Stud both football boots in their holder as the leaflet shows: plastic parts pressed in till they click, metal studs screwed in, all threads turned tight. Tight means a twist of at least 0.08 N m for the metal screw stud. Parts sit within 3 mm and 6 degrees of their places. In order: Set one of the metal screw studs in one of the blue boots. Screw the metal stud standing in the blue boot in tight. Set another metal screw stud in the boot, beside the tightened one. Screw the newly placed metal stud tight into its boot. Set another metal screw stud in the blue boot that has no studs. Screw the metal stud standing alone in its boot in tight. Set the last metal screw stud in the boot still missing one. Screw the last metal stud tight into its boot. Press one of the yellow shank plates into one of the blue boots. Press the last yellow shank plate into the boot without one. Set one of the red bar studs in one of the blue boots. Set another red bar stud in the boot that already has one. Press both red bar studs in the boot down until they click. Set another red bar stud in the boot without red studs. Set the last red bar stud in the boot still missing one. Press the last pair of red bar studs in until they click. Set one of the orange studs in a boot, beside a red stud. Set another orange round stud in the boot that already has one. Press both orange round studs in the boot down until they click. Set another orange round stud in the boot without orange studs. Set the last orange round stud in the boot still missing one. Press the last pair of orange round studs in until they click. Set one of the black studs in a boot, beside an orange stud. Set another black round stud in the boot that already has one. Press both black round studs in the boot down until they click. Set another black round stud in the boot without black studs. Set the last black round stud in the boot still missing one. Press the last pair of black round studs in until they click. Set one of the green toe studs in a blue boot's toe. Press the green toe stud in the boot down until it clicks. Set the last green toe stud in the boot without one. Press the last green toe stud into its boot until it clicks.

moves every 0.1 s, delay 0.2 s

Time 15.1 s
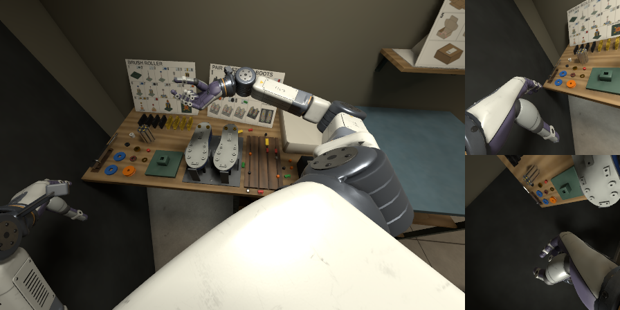C554 R456567366418444488447582480013t515527624i515567625m506543574r490540566l479539560e581582336 L389605286496598520568518429096t515512623i521394624m504394625r487393622l472396602e412626207 E460554

R539474550448525525500
R546486546449523525500
R550499540449521523500
R552512532450519522500
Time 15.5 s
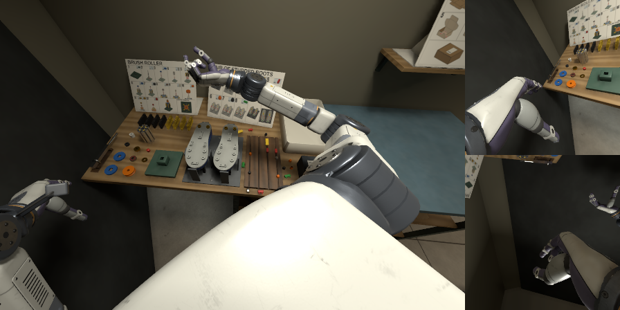C554 R469554390447439559415535459013t515527624i515567625m506543574r490540566l479539560e585589330 L389605286496598520568518429096t515512623i521394624m504394625r487393622l472396602e411626207 E460554

R553522523450518521500e508518477
R553531513451517520500e508520475
R550536502453516518500e509517475
R547539492455515516500e510513476
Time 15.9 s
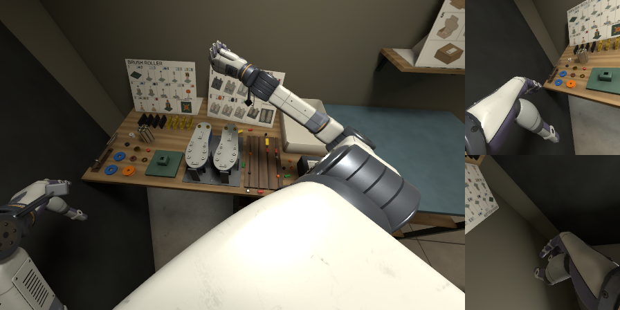C554 R493561405484491598404478482013t515527624i515567625m506543574r490540566l479539560e590597319 L389605286496598520568518429096t515512623i521394624m504394625r487393622l472396602e412626207 E460554

R545540484456514514500e510511476
R544540477459513512500
R544539472460513510500
R543536468463513509500
